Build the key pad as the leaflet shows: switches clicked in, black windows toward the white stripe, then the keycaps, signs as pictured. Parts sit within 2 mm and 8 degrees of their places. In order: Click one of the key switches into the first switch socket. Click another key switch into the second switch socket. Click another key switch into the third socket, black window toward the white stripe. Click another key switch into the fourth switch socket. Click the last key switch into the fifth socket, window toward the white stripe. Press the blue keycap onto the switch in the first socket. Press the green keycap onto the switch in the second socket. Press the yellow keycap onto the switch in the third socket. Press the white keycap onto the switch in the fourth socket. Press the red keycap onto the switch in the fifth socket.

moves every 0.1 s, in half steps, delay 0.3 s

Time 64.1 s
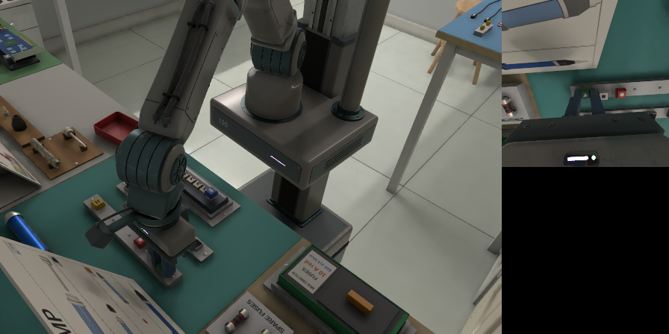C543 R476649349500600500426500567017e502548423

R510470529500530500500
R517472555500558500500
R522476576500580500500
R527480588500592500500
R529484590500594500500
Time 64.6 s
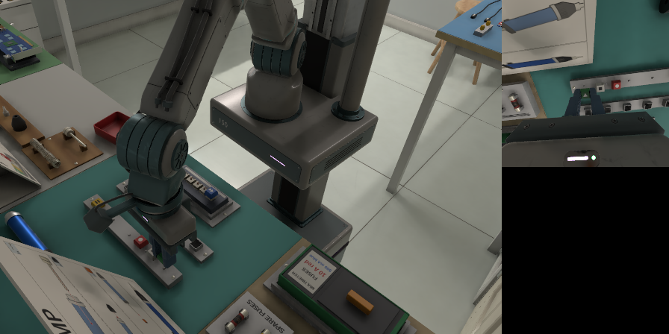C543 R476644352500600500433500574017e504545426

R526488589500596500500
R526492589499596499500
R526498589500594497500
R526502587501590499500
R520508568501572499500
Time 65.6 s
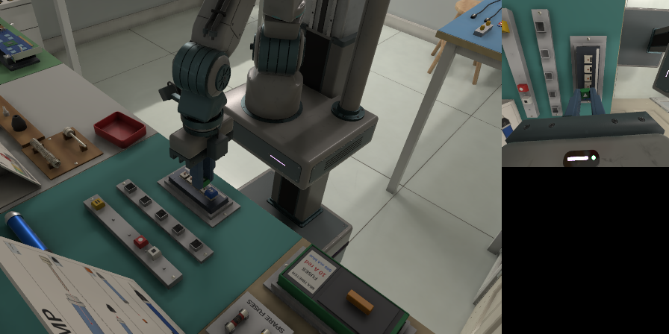C543 R488640390500600500562500578017e519527454

hold
hold
hold
R499502499
R499504499
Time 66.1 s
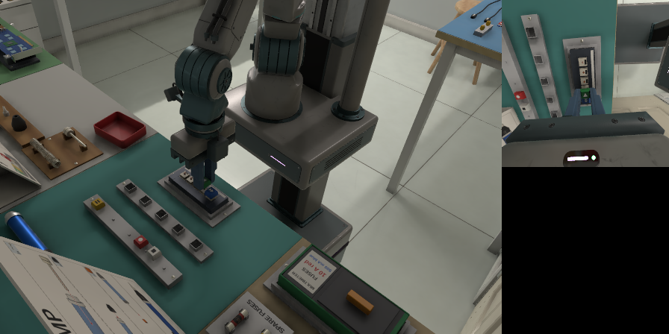C543 R488642392500600500568500574017e519527453

R500510500
R500512500
R500514500
R500512500
R501512501
R500514500
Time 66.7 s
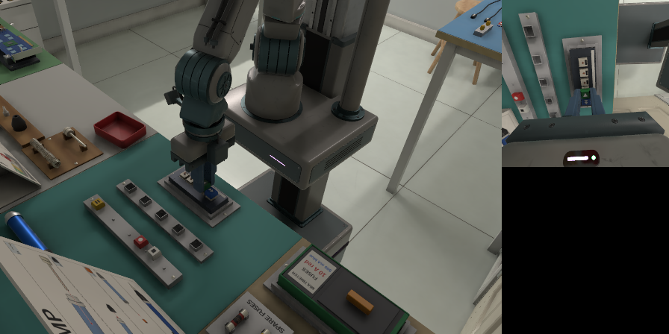C543 R488644392500600500568500574017e519527452

R500518500
R500520500
R500520500
hold
hold
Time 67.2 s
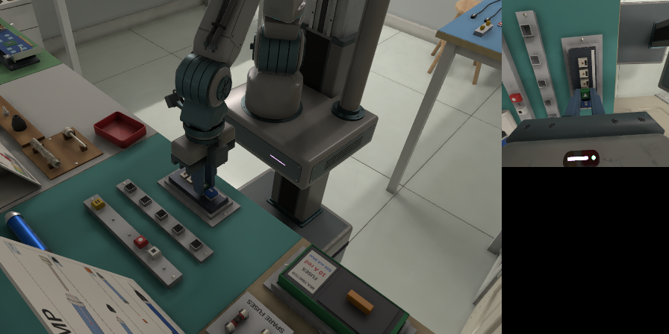C543 R488645392500600499568501574017e519528451

R500512500
R500504500
R500498500
R500494500
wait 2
R500496500
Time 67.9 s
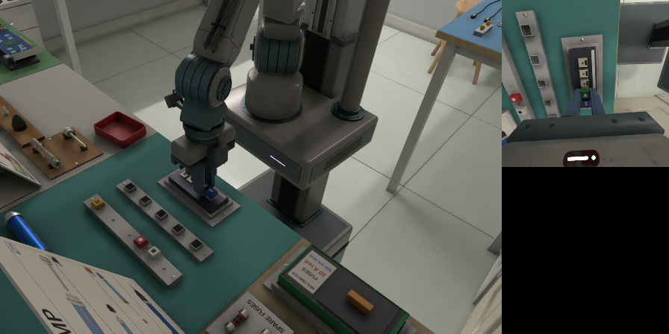C543 R488645392500600500568500574017e519528451

hold
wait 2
R500502500
R500506500500500500510
R500506500500500500507
hold
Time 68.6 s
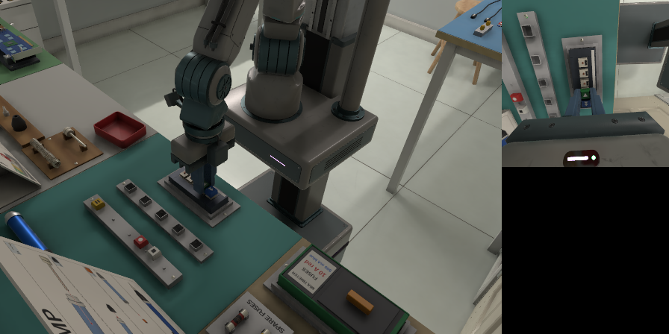C543 R488644392500600500568500574017e519527452

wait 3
R500496500
R500490500
R500484500
R497482500500498500503
R485480498500488500500
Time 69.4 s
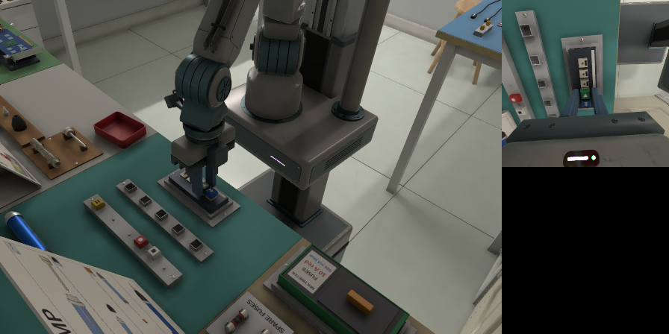C543 R488645392500600500568500574024e519528451

R466480492500470500500
R438484488500444500500
R415488482501422501500
R401494481501410501500
R398496478500406500500e453524462
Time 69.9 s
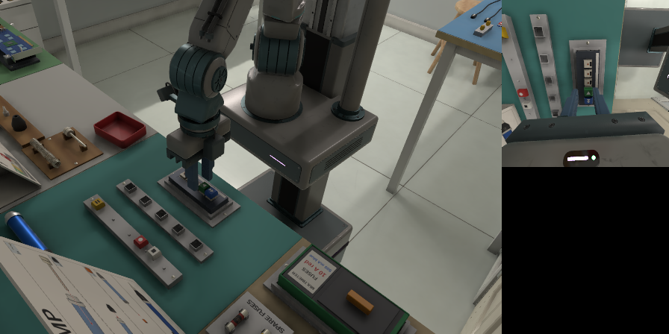C543 R485640391500600500561500580027e518527453

R399502480500406500500e447526461
R399506480501406501500e440530465
R399512480501406501500
R403516481500410500500
R424520484500430500500
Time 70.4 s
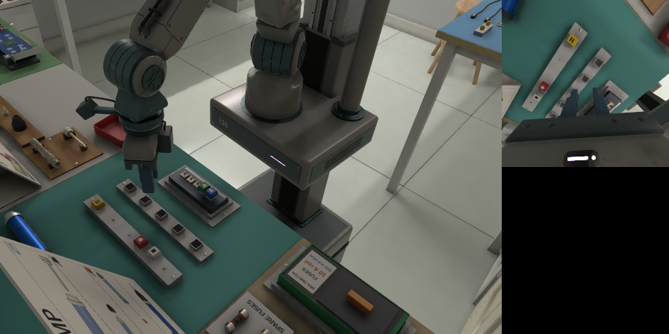C543 R462639386500600500491500600027e507532445

R448522490500452500500
R476520494499476501500
R490516498
R500510500
R500506500500500500500
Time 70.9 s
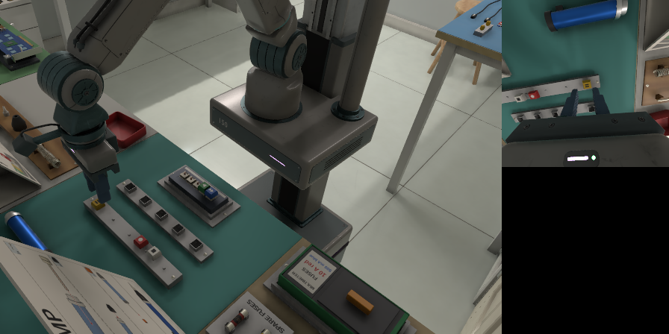C543 R441643382500600500431500572027e492540439

hold
hold
hold
R501508501500498500500
R501514501500496500500
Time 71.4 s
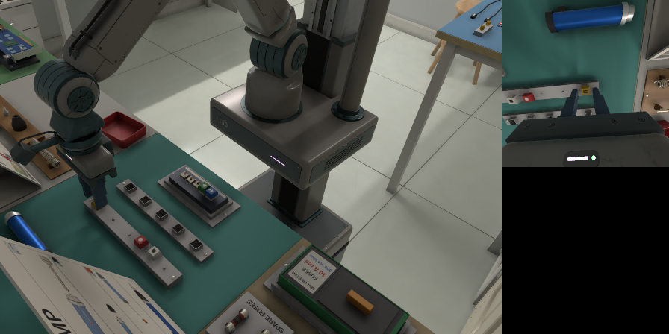C543 R440646382500600500428500570027e490541438

R500518500
R500516500500498500500
R500512500
R500506500
hold
R500500500500500500494
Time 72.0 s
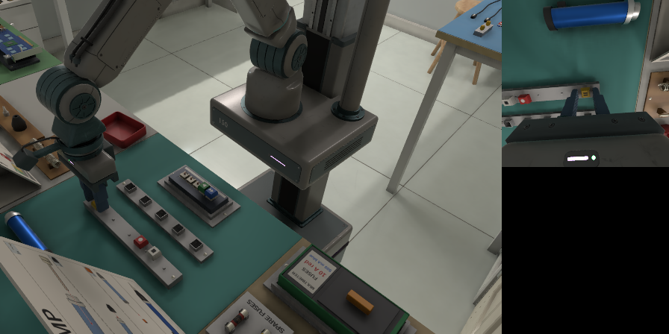C543 R440649382500600500427500568027e489542437

hold
R500500500500500500494
hold
R500500500500500500494
hold
